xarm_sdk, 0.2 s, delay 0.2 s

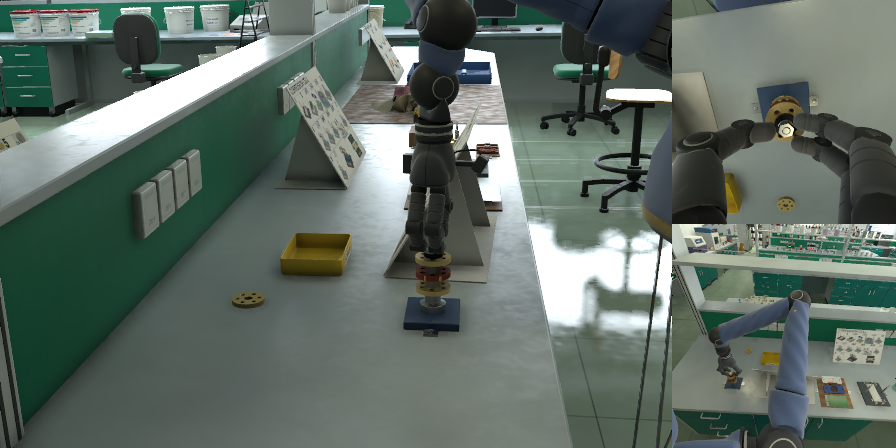R 585 -28 125, 0 1 -100, 45 89 1, 19, tips 0 -21 159, 15 20 161, -15 20 160. Camera 898 1280 590, -11 -95 -30, -99 12 -3
arm.set_servo_cartesian([584.8, -27.9, 124.9, 179.6, -0.3, 153.4])
arm.set_gripper_position(105)
arm.move_thumb(0.0, -21.3, 158.7)
arm.move_index(15.2, 20.1, 160.6)
arm.move_middle(-15.2, 20.0, 159.9)

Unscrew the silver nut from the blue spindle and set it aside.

arm.set_servo_cartesian([584.6, -28.6, 123.3, 179.5, -0.4, 143.2])
arm.set_gripper_position(30)
arm.move_thumb(0.0, -14.7, 158.7)
arm.move_index(15.2, 11.5, 160.0)
arm.move_middle(-15.2, 12.1, 159.9)
